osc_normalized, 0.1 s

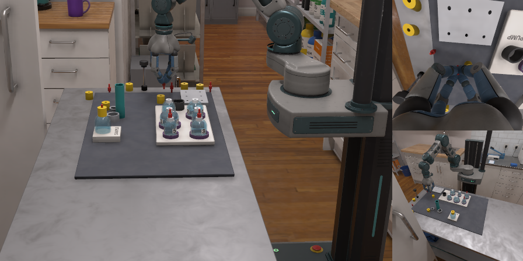R 488 -283 88, 0 0 -100, 65 76 0, 1, tips 0 -9 157, 10 0 157, 0 11 157, -9 0 158. Camera 539 1809 743, -7 -92 -38, -100 7 2

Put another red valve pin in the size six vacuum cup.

[-0.037, 0.141, 0.030, 0.000, 0.000, 0.000, 1.00, 0.000, 0.000, 0.000, 0.000, 0.000, 0.000, 0.000, 0.000, 0.000, 0.000, 0.000, 0.000]
